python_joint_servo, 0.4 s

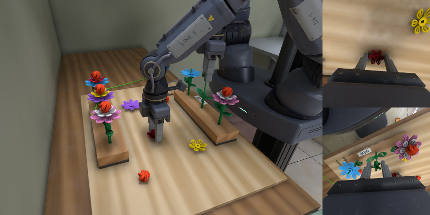R joints -66 27 -27 116 -4 52 61, 309 -6 177, 0 0 -100, 31 95 0, 29. L joints -22 56 -6 87 -20 45 35, 507 42 29, 0 0 -100, -2 100 0, 48. Torso joints 510. Base. Camera 681 511 432, -32 -79 -53, -93 37 2
right.servo_j([-1.144, 0.475, -0.475, 2.027, -0.075, 0.912, 1.057])
right.gripper.move(0.029)
left.servo_j([-0.383, 0.984, -0.096, 1.515, -0.357, 0.791, 0.617])
left.gripper.move(0.048)
torso.move(0.510)
base.move(0.000, 0.000, 0.000)

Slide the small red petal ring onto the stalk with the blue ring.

right.servo_j([-1.109, 0.539, -0.460, 2.069, -0.059, 0.804, 1.041])
right.gripper.move(0.028)
left.gripper.move(0.047)
